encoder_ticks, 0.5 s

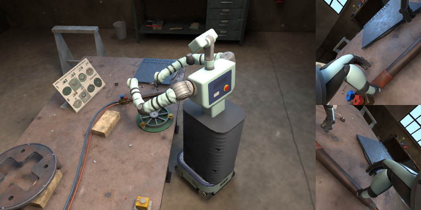R joints 89 4 -85 67 82 -108 147, 519 98 91, 0 0 -100, 90 -44 0, 52, tips 13 7 104, 20 71 105, 5 71 105. L joints 42 45 -24 83 75 -73 17, 601 266 82, 0 0 -100, -89 45 0, 58, tips 12 -4 104, 20 -74 105, 5 -75 105. Torso joints 230. Base. Camera -805 1059 1361, 60 -44 -67, -63 -77 -7
3065,2094,1083,2809,2980,814,3719,52,13,7,104,20,71,105,5,71,105,2530,2555,1776,2993,2902,1213,2246,58,12,-4,104,20,-74,105,5,-75,105,230,0,0,2048

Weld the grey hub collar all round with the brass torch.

3005,2032,1029,2703,2903,906,3698,54,13,6,104,20,72,105,5,72,105,2504,2508,1760,2914,2856,1305,2159,54,13,-6,104,20,-73,105,5,-73,105,229,0,0,2048
